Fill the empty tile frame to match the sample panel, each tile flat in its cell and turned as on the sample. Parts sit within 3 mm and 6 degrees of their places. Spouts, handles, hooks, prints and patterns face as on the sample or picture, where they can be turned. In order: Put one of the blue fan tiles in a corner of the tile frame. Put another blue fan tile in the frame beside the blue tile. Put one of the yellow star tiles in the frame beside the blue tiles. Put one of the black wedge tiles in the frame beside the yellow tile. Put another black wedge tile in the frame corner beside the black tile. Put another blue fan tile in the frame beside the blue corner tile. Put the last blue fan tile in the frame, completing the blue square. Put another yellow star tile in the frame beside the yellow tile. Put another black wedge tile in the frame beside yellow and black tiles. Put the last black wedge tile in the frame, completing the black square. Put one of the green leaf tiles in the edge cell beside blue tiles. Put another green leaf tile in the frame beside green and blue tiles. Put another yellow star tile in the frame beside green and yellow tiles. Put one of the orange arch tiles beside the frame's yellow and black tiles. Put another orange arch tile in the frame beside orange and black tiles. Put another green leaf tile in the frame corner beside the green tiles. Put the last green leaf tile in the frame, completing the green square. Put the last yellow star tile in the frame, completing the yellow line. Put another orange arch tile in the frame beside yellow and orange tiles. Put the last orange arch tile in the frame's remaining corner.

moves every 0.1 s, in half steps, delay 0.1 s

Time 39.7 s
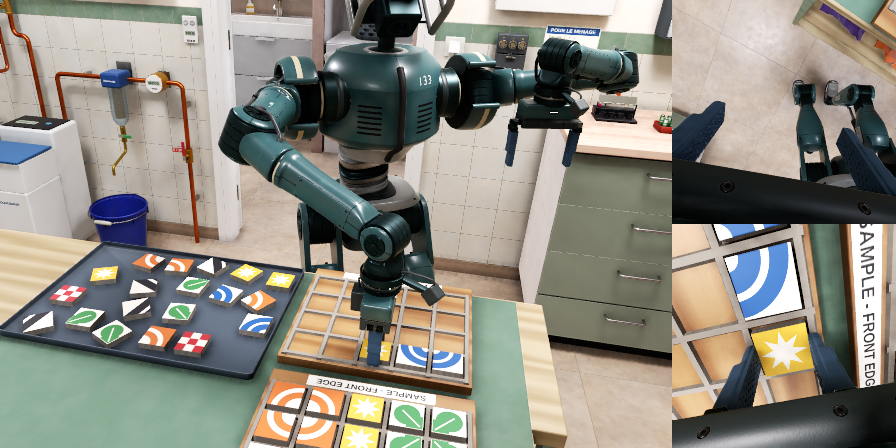C527 R523654435500600500481500402047e466575478 L607601521500600500400500495110e661563571

R500502500500502500503
R500500500
R500496500
R500492500
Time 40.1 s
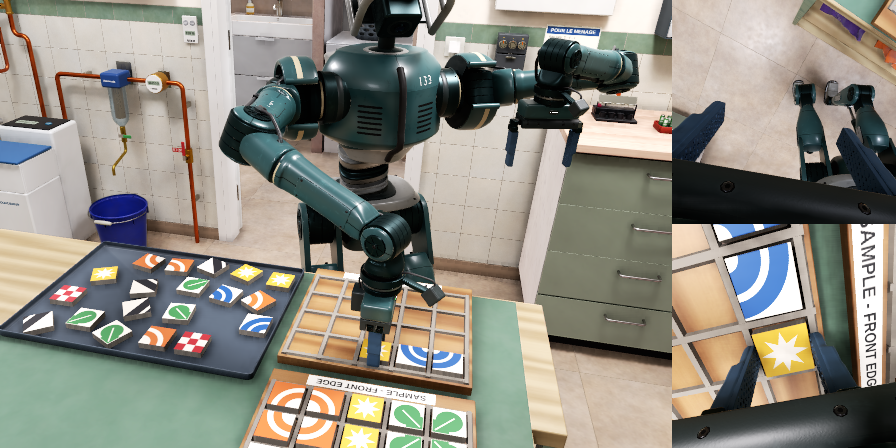C527 R523654435500600500480500402050e466575478 L607601521500600500400500495110e661563571

R500484500
R496476502
R482472507500506500500
R463474515500512500500
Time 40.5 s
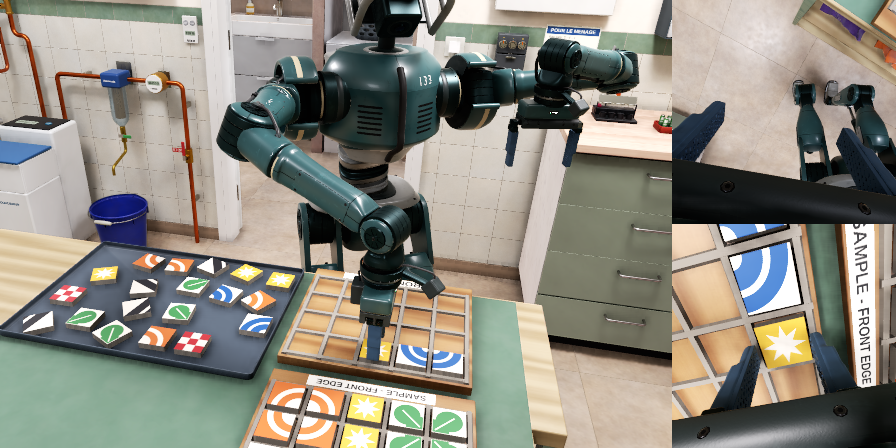C527 R522650436500600500478500402050e463573479 L607601521500600500400500495110e661563571

R432480527500520500500
R406490538500528500500
R393496545500534500500
R387498550500536500500
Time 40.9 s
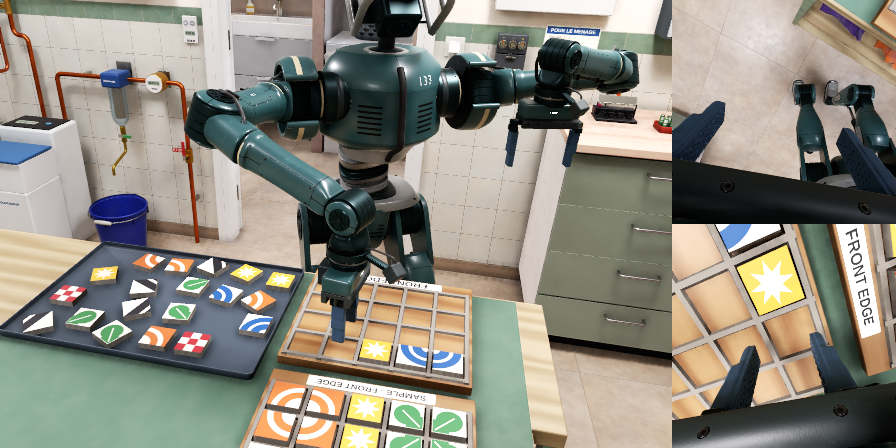C527 R504647443500600499460499408050e445569485 L607601521500600500400500495110e661563571

R385500550502536500500
R381502550502536500500e400502569
R381502550500534500500e405504579
R383500552500536502500
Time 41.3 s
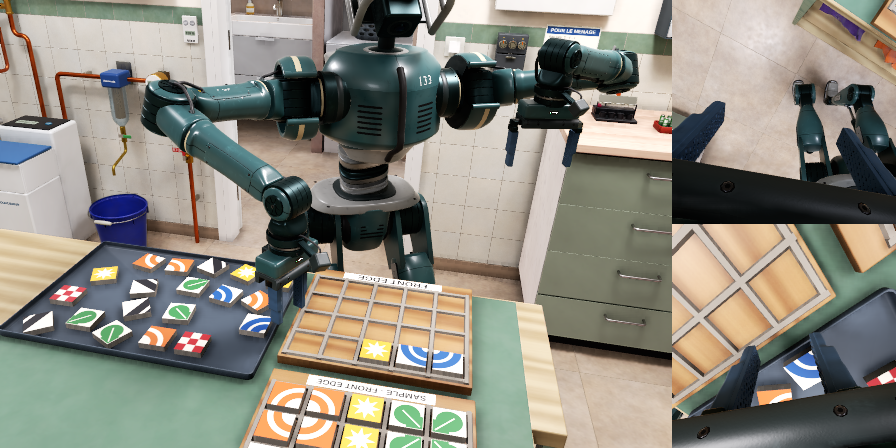C527 R479647454501600499438500422050e423570499 L607601521500600500400500495110e661563571

R383500552502536502500
R383502550502536500500
R381502552502536500500
R381500552500536502500
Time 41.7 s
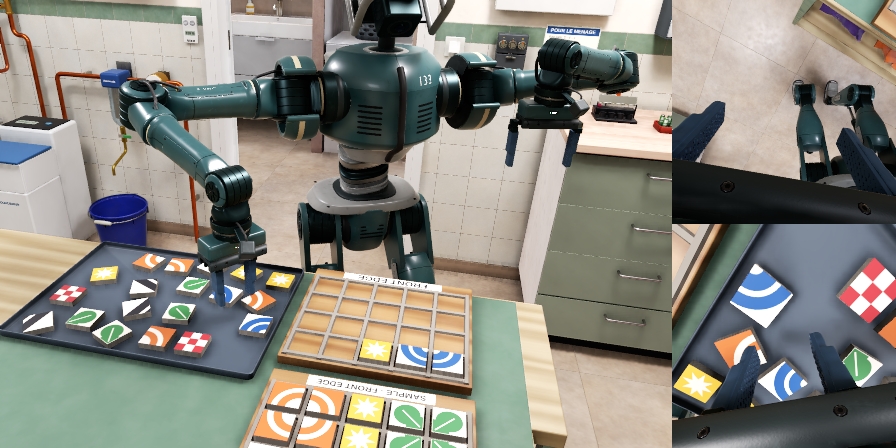C527 R454647464501600500419500441050e407577521 L607601521500600500400500495110e661563571

R383500552500536502500
R383502552502536500500
R383502550502536500500e483548599
R385502550502534502500e492548589
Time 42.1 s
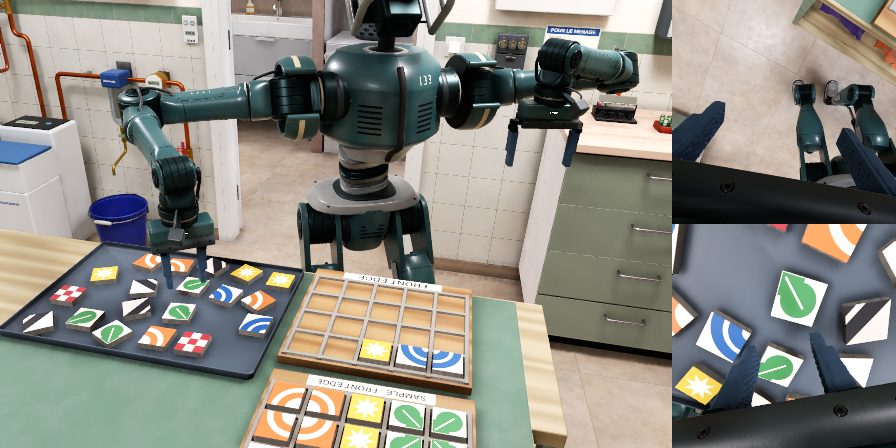C527 R429647475501600500406501465050e400587544 L607601521500600500400500495110e661563571

R403502545500530502500
R420500535500524500500
R449500521500516500500
R475500510500508502500
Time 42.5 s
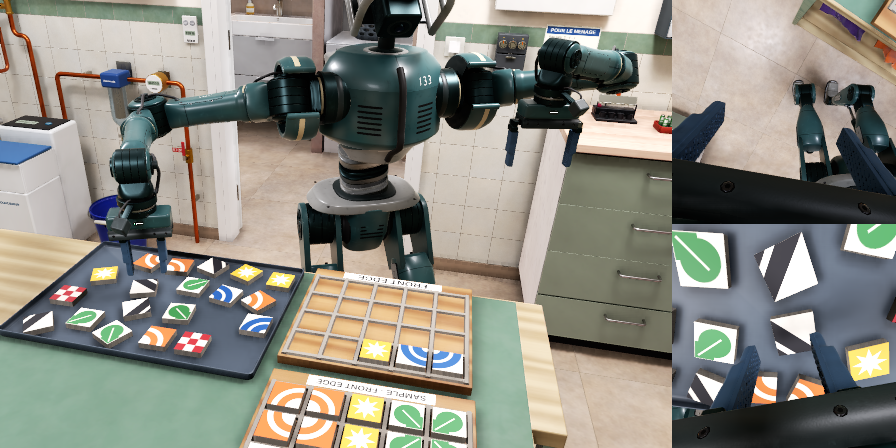C527 R413647482501600500402501482050e400592556 L607601521500600500400500495110e661563571

R490500503
hold
R500500500
hold
R502502500500500500508
